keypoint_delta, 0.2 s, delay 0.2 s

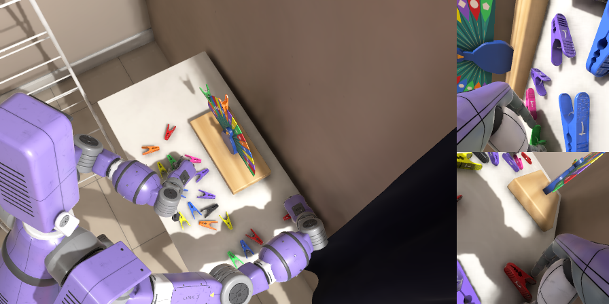R 260 1448 381, 27 95 15, -48 0 88, 27, tips 15 18 124, 15 76 125, 6 44 75, -10 40 66. L -137 1445 533, -42 71 57, -81 0 -59, 16, tips 15 -25 124, 16 -68 125, 6 -43 74, -10 -40 66. Base. Camera 1462, 2 93 38, 100 -3 0

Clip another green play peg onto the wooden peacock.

R500502500502499496498500504t500500500i500500500m500500499r500501499 L498507502497500498504500503t500500501i499499500m500500500r501500501 B500500500
